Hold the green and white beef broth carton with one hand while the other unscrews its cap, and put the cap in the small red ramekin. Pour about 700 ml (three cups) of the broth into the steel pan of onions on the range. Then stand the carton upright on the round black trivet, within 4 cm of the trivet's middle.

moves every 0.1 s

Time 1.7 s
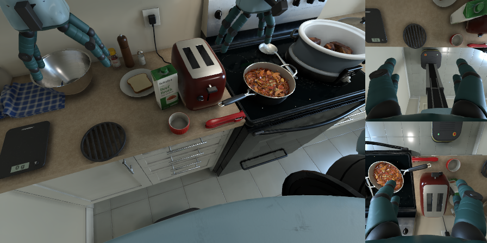C558 R542570360500600500404500471112t519434631i519566631m481566631r481434631e594528305 L443559324500600500596500529112t519566631i519434631m481434631r481566631e399516262

R500499498 L500500498t500499500i500501500m500501500r500499500
L501505503502503499500t500495500i500505500m500505500r500495500
L504512511505507498500t500495500r500495500
L508522521509511496500t500495500i500505500m500505500r500495500
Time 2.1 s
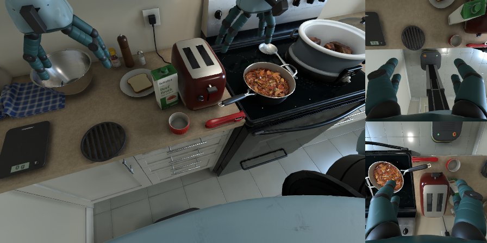C558 R542570360500600500404500471112t519434631i519566631m481566631r481434631e594528306 L444561326501600503597498525107t519561631i519438631m481438631r481562631e399517262

R499500499 L511529529512515494500t500496500i500505500m500505500r500495500
L512534533513518493500t500495501i500508502m500508502r500492502
L512535535514519493500t500484502i500524503m500524503r500476503
L512535534515520493500t500494501i500509502m500509502r500491502
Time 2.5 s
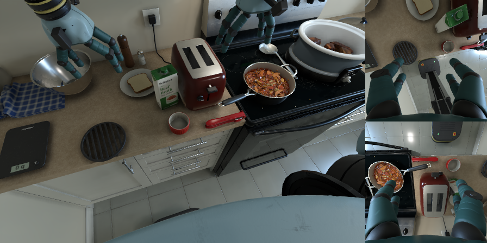C558 R542570360500600500404500471112t519434631i519566631m481566631r481434631e594528305 L448572337511598515599489504080t519550633i519453634m481453634r481547634e398524266

L513535533516520493500t500488500i500518500m500518500r500482500
L513534531516520493500t500509498i500488497m500488497r500512497
L513533530516520493500r500514497
L512532528515519493500
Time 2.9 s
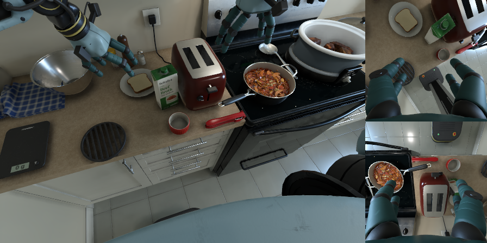C558 R542570360500600500404500471112t519434631i519566631m481566631r481434631e594528305 L453584349523593527596483479092t519556631i519447632m481447632r481553632e398532269

L512531526515519493500
L511530523516519493500
L511529521516519494500
L510528518517519494500i500499500m500499500
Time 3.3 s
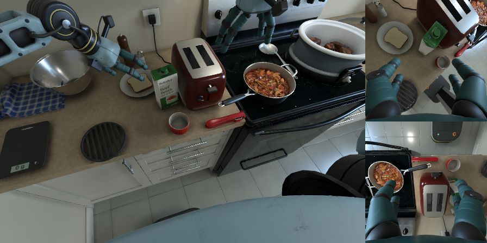C558 R542570360500600500404500471112t519434631i519566631m481566631r481434631e594528305 L457594357537586535588481455098t519557631i519443631m481443631r481557631e397542271

L510528516517519494500
L509528514517519494500
L509527513517518494500
L509527512517518494500
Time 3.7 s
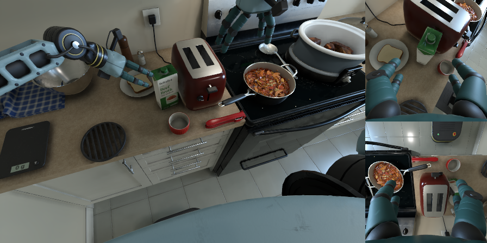C558 R542570360500600500404500471112t519434631i519566631m481566631r481434631e594528305 L461603363550576541574486435099t519557631i519443631m481443631r481557631e397552272

L509526512517517494500
L508525511516516494500
L506523509515514495500
L505519507513512496500
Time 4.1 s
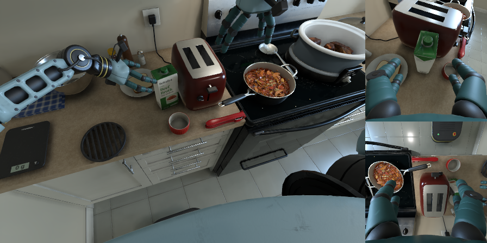C558 R542570360500600500404500471112t519434631i519566631m481566631r481434631e594528305 L464611367563565543560495420099t519557631i519443631m481443631r481557631e400564272

L505515505511510497500
L503510503508506498500
L502505501
hold
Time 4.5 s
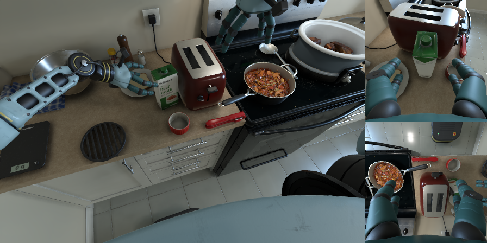C558 R542570360500600500404500471112t519434631i519566631m481566631r481434631e594528305 L465614368567560543554500416099t519557631i519443631m481443631r481557631e403570272

hold
L500499499500500500500
hold
hold
L499499498
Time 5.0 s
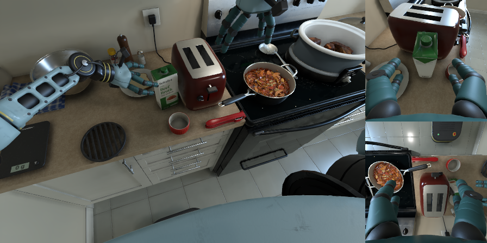C558 R542570360500600500404500471112t519434631i519566631m481566631r481434631e594528305 L466614368567560543554500416099t519557631i519443631m481443631r481557631e403570273

L501501499t500495500i500505500m500505500r500495500
L507506503
L515513508t500495500i500505500m500505500r500495500
L521518512t500495500i500505500m500505500r500495500
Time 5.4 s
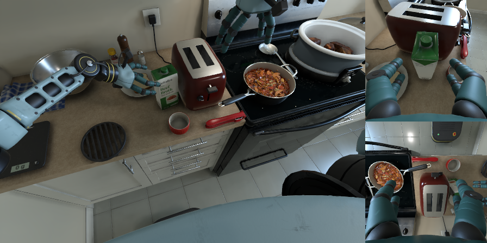C558 R542570360500600500404500471112t519434631i519566631m481566631r481434631e594528305 L468617370567560543554500416088t519552631i519447631m481447631r481552631e406571274

L523520514t500495500i500505500m500505500r500495500
L524520514t500495500i500505500m500505500r500495500
L523519513t500495500i500505500m500505500r500495500
L521518511t500495500i500505500m500505500r500495500
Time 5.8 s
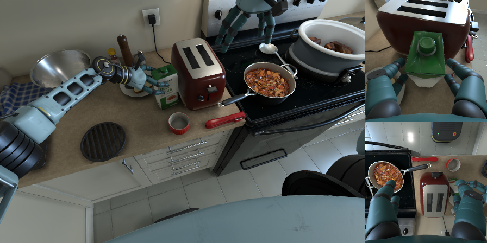C558 R542570360500600500404500471112t519434631i519566631m481566631r481434631e594528305 L476624375568560543553500415076t519546631i519453631m481453631r481547631e417574279

L517514509t500495500i500505500m500505500r500495500
L510509505t500495500i500505500m500505500r500495500
Lt500495500i500505500m500505500r500495500
Lt500495500i500505500m500505500r500495500
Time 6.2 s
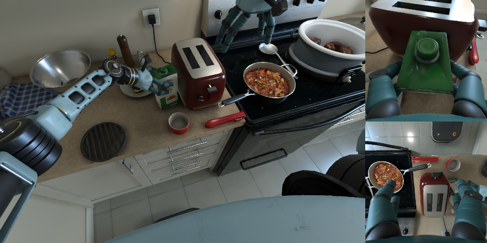C558 R541570360500600500404500471112t519434631i519566631m481566631r481434631e594528305 L480627378567560543554500416064t519539631i519459631m481459631r481541631e425576281

Lt500495500i500505500m500505500r500495500
Lt500499500i500505500m500505500r500495500
Lt500501500i500505500m500505500r500495500
Li500505500m500501500r500495500
Li500505500r500499500
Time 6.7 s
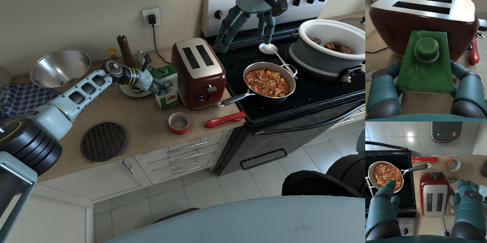C558 R542570360500600500404500471112t519434631i519566631m481566631r481434631e594528305 L480627378567560543554500416058t519539631i519464631m481462631r481537631e425576281

Lt500490499i500513498m500514498r500486498
Lt500476495i500534490m500535490r500465490
Lt500464488i500550476m500550477r500449476
Lt500464487i500551473m500552474r500448473
Lt500465488i500551473
Lr500450474
hold
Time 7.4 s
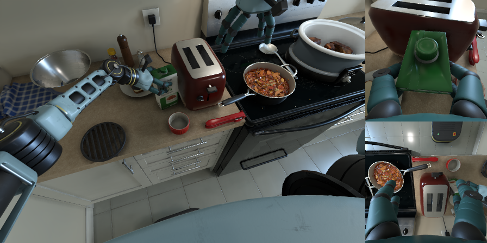C558 R541570360500600500404500471112t519434631i519566631m481566631r481434631e594528305 L480627378567560543554500416052t519535630i519467631m481465631r481533631e425576281

hold
hold
L499498497
L498497496
L498497495
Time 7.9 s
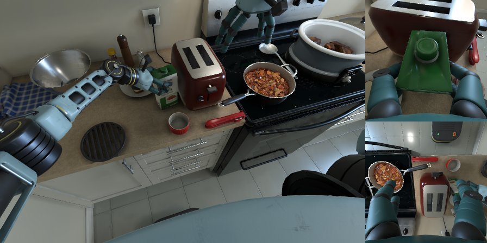C558 R541570360500600500404500471112t519434631i519566631m481566631r481434631e594528305 L480627378567560543554500416052t519535630i519467631m481465631r481533631e425576281

hold
hold
hold
hold
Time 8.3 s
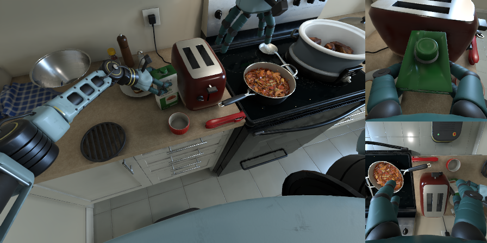C558 R542570360500600500404500471112t519434631i519566631m481566631r481434631e594528305 L480627377567560543554500416052t519535630i519467631m481465631r481533631e423576280

L499497497
L499496497
L497489495
L495481492500499499500
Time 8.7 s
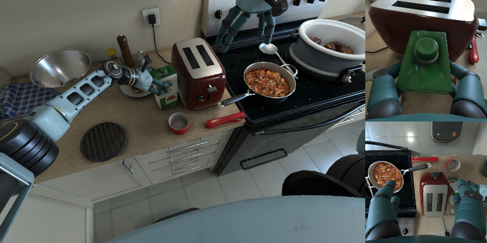C558 R542570360500600500404500471112t519434631i519566631m481566631r481434631e594528305 L479627377567561543554500416052t518535630i519467631m481465631r481533631e423576280

L488475483500498499500
L481475473500496500500e452484484
L474479464500495500500
L471485459500495499500
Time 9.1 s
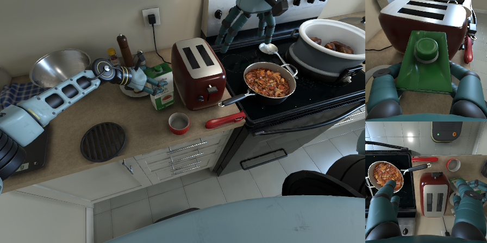C558 R542570360500600500404500471112t519434631i519566631m481566631r481434631e594528304 L475620370565561546557500418051t518535630i519467631m481465631r481533631e408571275

L470492456500495499500
L471496457500495499500
R500499498 L472500459500495499500
L474503462500495499500
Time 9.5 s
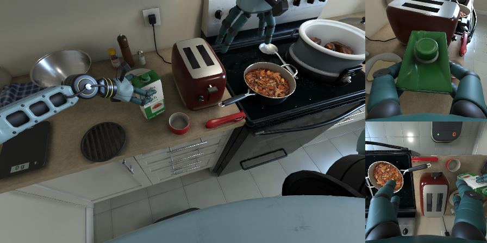C558 R542570360500600500404500471112t519434631i519566631m481566631r481434631e595528305 L465619357562560550563500422051t518535630i519467631m481465631r481533631e393567265

L480509470
L486514479500498500500
L493516488500499500500
L497514494
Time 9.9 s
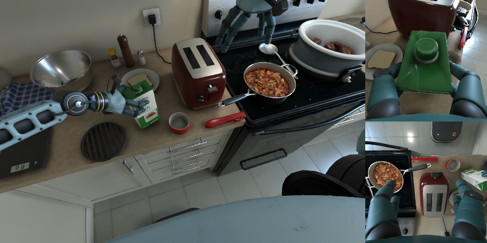C558 R542570360500600500404500471112t519434631i519566631m481566631r481434631e595528305 L459624350560560552565500424051t518535630i519467631m481465631r481533631e388568258

L499508497
hold
hold
L500497497
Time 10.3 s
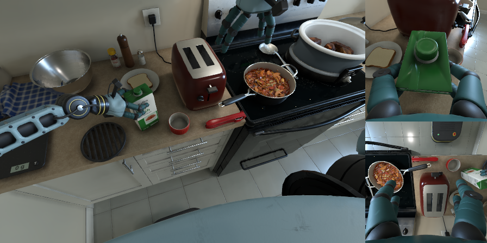C558 R542570360500600500404500471112t519434631i519566631m481566631r481434631e595528305 L459627350560560552565500424051t518535630i519467631m481465631r481533631e388569258

hold
hold
hold
hold
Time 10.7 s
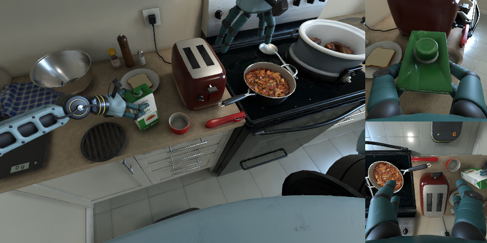C558 R542570360500600500404500471112t519434631i519566631m481566631r481434631e595528305 L459627350560560552565500424051t518535630i519467631m481465631r481533631e388569258

L501497498
L502497498
hold
hold
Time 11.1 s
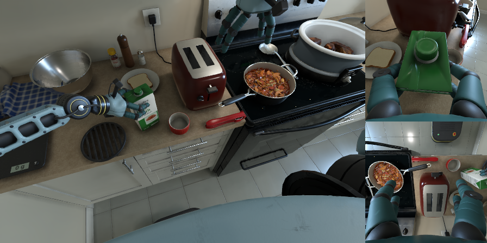C558 R542570360500600500404500471112t519434631i519566631m481566631r481434631e595528305 L460627350560560552565500424051t518535630i519467631m481465631r481533631e388569258

hold
R495505491502499504500 L500501498t500474493i500541483m500542484r500459484
R490512485504497509500 L500502498t500491499i500515497m500515497r500485497
R486521477505495515500 Lt500501500i500499500m500499500r500501500
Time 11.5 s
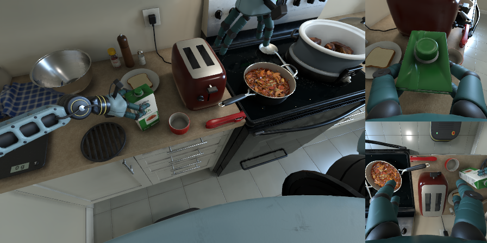C558 R540572358496600502405497470112t519434631i519566631m481566631r481434631e597529304 L460627350560560552565500424053t518535630i519466631m481465631r481534631e389569258

R485526474506493518500 Lt500503500i500497500m500497500r500503500
R485531473507492520500 L500500498t500504500i500496500m500496500r500504500
R484533474507491521500 L500498498499500501500t500509500i500490500m500491500r500510500
R485534474508491521500 L500488499496500504500t500508501i500489500m500491500
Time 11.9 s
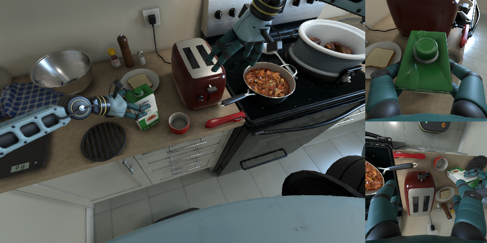C558 R534582351475597508410480461112t519434631i519566631m481566631r481434631e606538297 L459627350560560552565500424064t518541630i519461631m481459631r481539631e388570259

R486535475508490521500 L500475499493500508500t500504501i500493500m500495500r500506500e501470513
R488537476508490521500 L501463499489500512500i500498500m500499500e504461518
R489538478509490520500 L501457500487500516500e508456520
R489539479509491520500 L501458500485501518500i500501500
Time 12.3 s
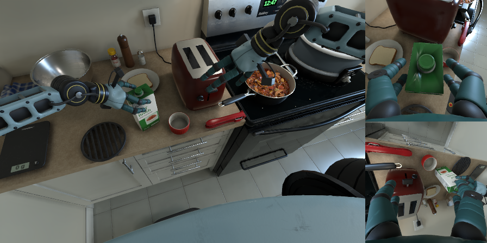C558 R530594344453587513422465449112t519434631i519566631m481566631r481434631e615547287 L460618350553572545565500424075t518545631i519454631m481454631r481545631e389559263

R487540481510491520500 L500461501485504518500
R485542482511491519500 L499468501486508517500
R482544483512491519500 L499474501488512515500
R478545485513492518500 L499479501490516514500
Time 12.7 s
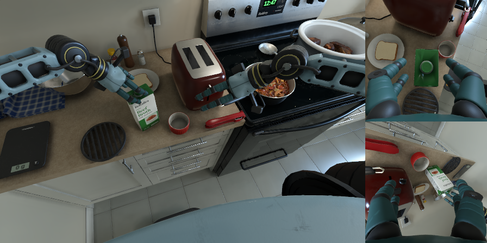C558 R524608338433573516437456436112t519434631i519566631m481566631r481434631e618552281 L459607351540587530560500420074t518545631i519455631m481454631r481545631e395549271

R474546487515494518500 L499483501491518514500
R466546490517498515500 L498486501493519514500
R459544493518501512500 L499490501493518513500
R457535496517504508500 L499492500495516511500
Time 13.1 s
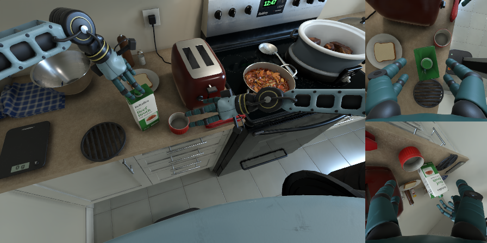C558 R513622335420555524448458425112t519434631i519566631m481566631r481434631e614554288 L458602351530594514542500409074t518545631i519455631m481454631r481545631e403545277

R460525498515505505500 L499495500496514509500
R466518501514506501500e461499546 L498496499497512508500
R463515503514508498500e455505544 L498497499498513509500
R454513505515511496500e448515543 L499497499498515511500
